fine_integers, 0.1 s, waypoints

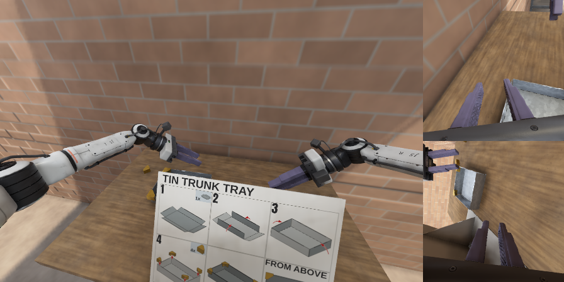R 541 -150 115, -12 78 -62, 10 -61 -79, 20. L 654 160 106, 32 -72 -61, -92 -40 0, 42. Base. Camera 158 14 531, 83 13 -54, 16 -99 0
54083,-14978,11455,-22282,-1732,790,2006,65355,15962,10637,20567,-13413,10045,4200,0,0,0

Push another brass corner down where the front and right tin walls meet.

54133,-14881,11460,-22307,-1733,765,2006,65329,16054,10656,20666,-13407,10062,4200,-1,-2,-2049
